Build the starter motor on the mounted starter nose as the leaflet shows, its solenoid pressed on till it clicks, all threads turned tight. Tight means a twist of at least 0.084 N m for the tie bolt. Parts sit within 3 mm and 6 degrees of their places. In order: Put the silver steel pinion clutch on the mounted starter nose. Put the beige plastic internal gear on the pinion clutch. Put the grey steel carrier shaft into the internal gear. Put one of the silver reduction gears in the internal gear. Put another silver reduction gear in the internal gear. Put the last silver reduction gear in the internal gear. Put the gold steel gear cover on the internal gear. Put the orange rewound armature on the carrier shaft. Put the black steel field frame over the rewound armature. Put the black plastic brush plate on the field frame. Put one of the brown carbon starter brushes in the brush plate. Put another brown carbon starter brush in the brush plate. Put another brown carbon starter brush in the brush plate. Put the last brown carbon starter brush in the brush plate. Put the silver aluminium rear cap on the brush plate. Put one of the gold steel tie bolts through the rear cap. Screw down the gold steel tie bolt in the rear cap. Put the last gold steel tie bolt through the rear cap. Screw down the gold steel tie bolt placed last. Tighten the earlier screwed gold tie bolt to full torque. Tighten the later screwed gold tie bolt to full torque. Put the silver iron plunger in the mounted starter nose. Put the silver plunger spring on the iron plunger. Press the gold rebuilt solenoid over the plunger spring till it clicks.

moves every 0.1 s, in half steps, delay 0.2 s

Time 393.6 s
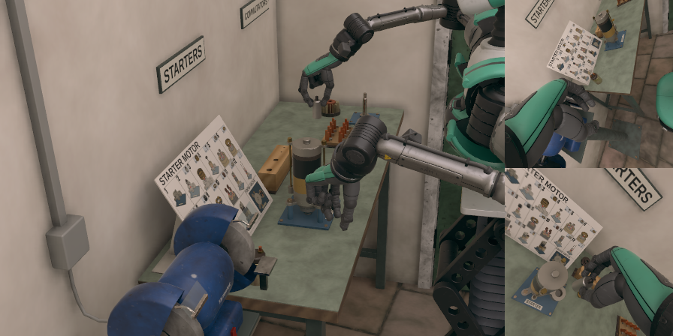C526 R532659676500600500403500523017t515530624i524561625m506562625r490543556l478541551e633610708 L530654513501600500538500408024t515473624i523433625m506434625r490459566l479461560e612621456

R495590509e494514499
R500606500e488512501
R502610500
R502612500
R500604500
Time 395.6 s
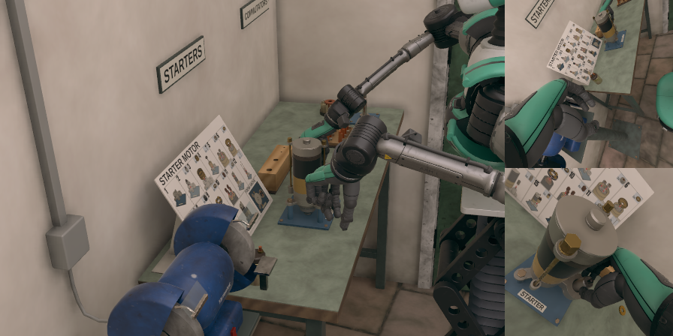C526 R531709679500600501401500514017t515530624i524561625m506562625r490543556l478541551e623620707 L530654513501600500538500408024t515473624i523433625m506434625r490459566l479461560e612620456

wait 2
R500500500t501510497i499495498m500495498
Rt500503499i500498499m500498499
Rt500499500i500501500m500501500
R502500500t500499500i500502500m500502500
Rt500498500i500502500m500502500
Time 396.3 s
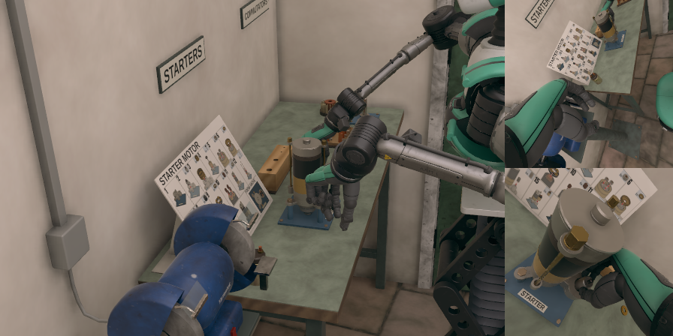C526 R530710679500600501401500514018t515529624i524562625m506562625r490543556l478541551e623621706 L530654513501600500538500408024t515473624i523433625m506434625r490459566l479461560e612621456

Rt500498500i500502500m500502500
Rt500497500i500503500m500503500
Rt500498500m500502500
Ri500502500m500502500r500498502l500499502
Ri500502500r500498506l500498505
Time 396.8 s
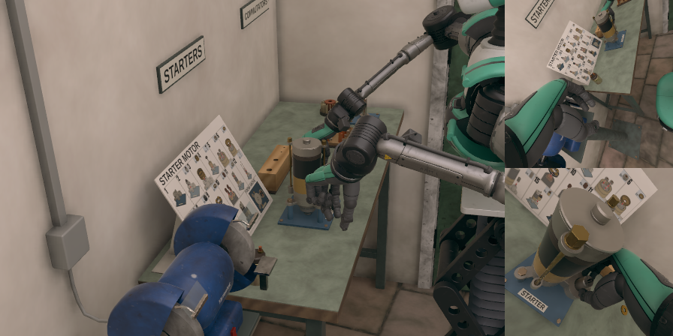C526 R531710679500600501401500514025t514526624i524566625m506567625r490543556l478541551e623621707 L530654513501600500538500408024t515473624i523433625m506434625r490459566l479461560e612621456

Rr500500505
Rr500499503
Rr500500502l501500502
R500496500t501501500i500499500m501499500r500499505l501500504
R500476500t501506499i499498500m500497499r500500504
R498454502t500501500i500499500m500499500
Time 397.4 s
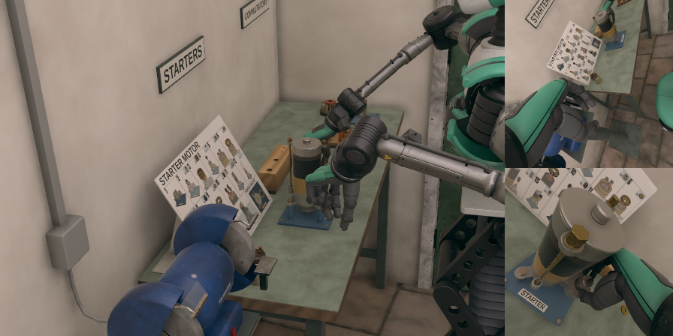C526 R531710679500600501401500514027t514526624i524568625m506567625r490541562l479539556e623621707 L530654513501600500538500408024t515473624i523433625m506434625r490459566l479461560e612621456

R497444510500502500500t501507499i499498500m500497499
R497448525500508500500t501514496i499493498m500493498r500500497l500500498
R494462555500518500500t500498501i500500501m500501501r500500501l500499500
R493476583500526500500m500503501l500500501
R493488601500532500500i501504501r500500502
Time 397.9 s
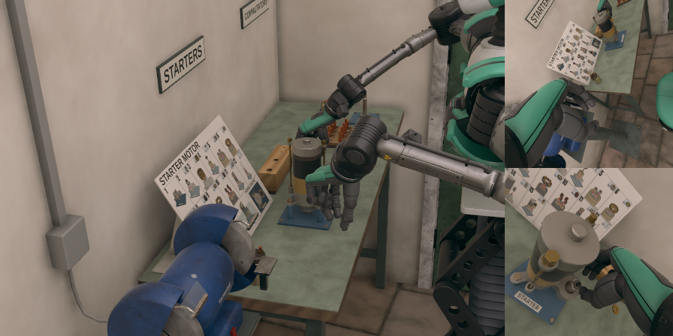C526 R530699683500600501402500518011t516537622i523563624m506562624r490541564l479539558e628617707 L531654513501600500538500408024t515473624i523433625m506434625r490459566l479461560e612620456

R498494609500536500500e506492501
R504500608500538500500
R507500604500536500500
R513504599500536500500
R519506599502538500500
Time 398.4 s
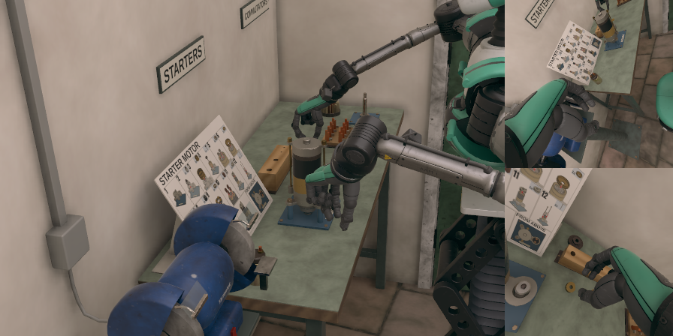C526 R530696710500600500412500548024t515527625i524566625m506566625r490541566l479539560e630617708 L530654513501600500538500408024t515473624i523433625m506434625r490459566l479461560e612621456

R524510596502538500500
R530512591502538500500
R535512587500538500500
R539514584500536500500e502498500
R545514582502536500500
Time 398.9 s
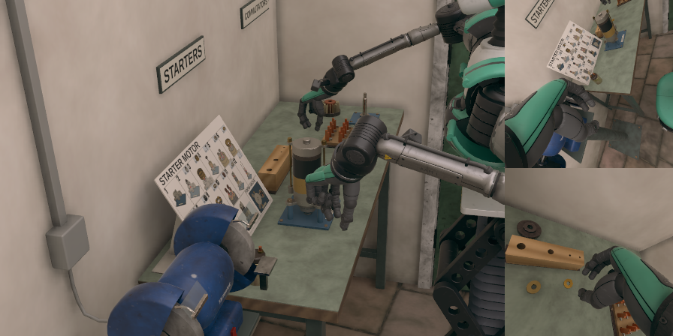C526 R536699735500600500433500575024t515527625i524566625m506566625r490541566l479539560e631618708 L530654513501600500538500408024t515473624i523433625m506434625r490459566l479461560e612621456

R551514577502538500500
R558518572500538500500
R560518570500538500500
R565520565500536500500
R571522563500536500500
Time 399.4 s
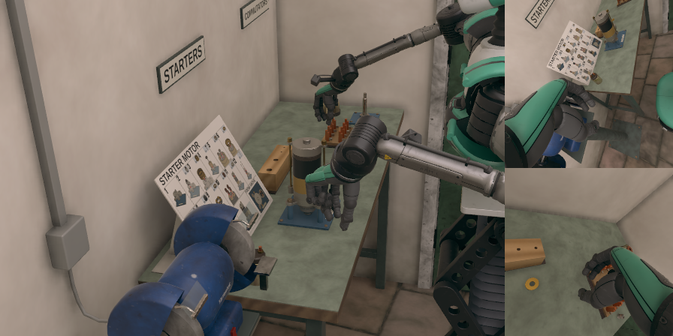C526 R549703756500600500462500593024t515527625i524566625m506566625r490541566l479539560e632619708 L530654513501600500538500408024t515473624i523433625m506434625r490459566l479461560e612620456

R579524560502538500500
R584524555502538498500
R588526551500536498500
R592530548500536500500
R593534544500536500500
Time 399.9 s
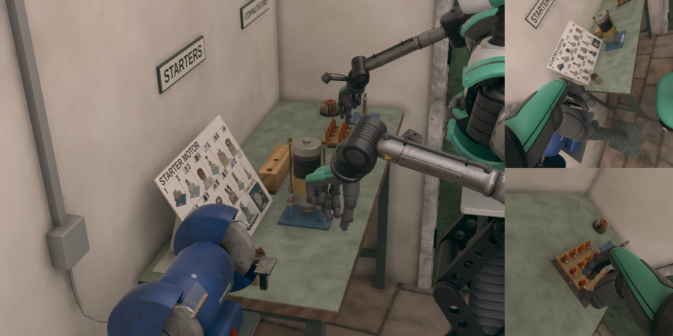C526 R570709772500600500496500600024t515527625i524566625m506566625r490541566l479539560e636621708 L531654513501600500538500408024t515473624i523433625m506434625r490459566l479461560e612620456

R593536538500534500500
R588542533500530500500e498506500
R577546526500526500500
R548542517502516500500
R523538508502508498500
